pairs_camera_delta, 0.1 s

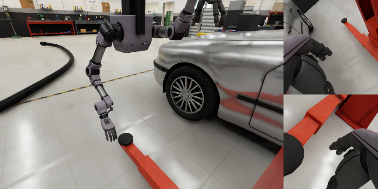R -228 295 1027, -1 88 48, 62 38 -68, 96, tips 15 -12 123, 26 105 124, 5 106 125, -16 106 122, -40 102 103. L 278 -312 601, 0 88 48, -63 -37 68, 96, tips 15 12 123, 26 -105 124, 5 -106 125, -16 -106 122, -40 -102 103. Base. Camera 995, 1 -88 -48

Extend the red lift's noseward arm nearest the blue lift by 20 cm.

R: position x=-3 y=-1 z=+4 rotation rx=+0.1 ry=+0.0 rz=+0.1 | L: position x=-2 y=+0 z=+3 rotation rx=+0.1 ry=+0.0 rz=+0.1 | base forward=+18 left=+0 turn_left=+0.0
